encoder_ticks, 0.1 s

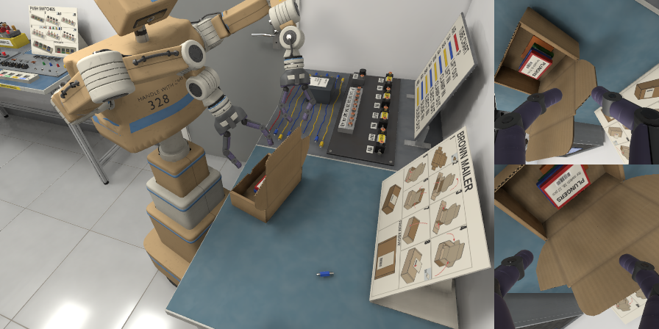R joints 123 5 -103 100 -71 -4 133, 473 -48 1061, 53 11 -84, 47 78 41, 94, tips 0 -56 146, 0 55 146. L joints 121 35 -107 99 -58 15 24, 491 163 1063, 32 -36 -88, 74 68 -1, 31, tips 0 24 146, 0 -23 147. Torso joints 492. Base. Camera 896 -559 1643, -48 54 -69, 79 60 -8
3446,2105,881,3189,1237,2003,3560,94,0,-56,146,0,55,146,3427,2441,827,3171,1393,2218,2318,31,0,24,146,0,-23,147,492,0,0,2048

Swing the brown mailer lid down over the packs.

3436,2150,905,3160,1251,2035,3573,94,0,-56,146,0,55,146,3417,2423,802,3057,1414,2309,2150,32,0,24,146,0,-24,147,492,0,0,2048
